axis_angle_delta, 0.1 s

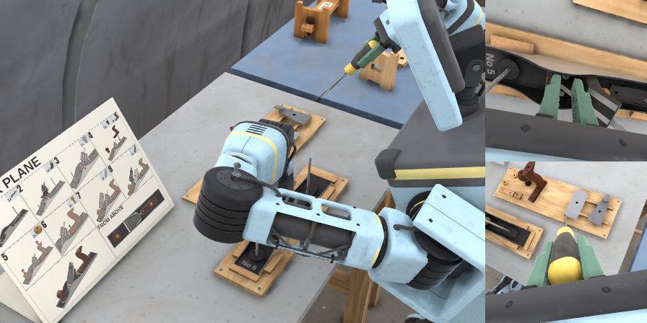R 417 -298 264, 53 37 -77, 57 -82 0, 29. L 427 118 70, -1 0 -100, 1 -100 0, 16. Base. Camera -51 990 1025, 42 -65 -63, -84 -54 0

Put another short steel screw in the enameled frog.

right position: 0.0 0.0 0.0; rotation: 0.88 -0.47 0.01 0.1; gripper: 0.0
left position: 0.0 0.0 0.4; rotation: 0.25 0.95 -0.18 0.2
base: 0.0 0.0 0.0
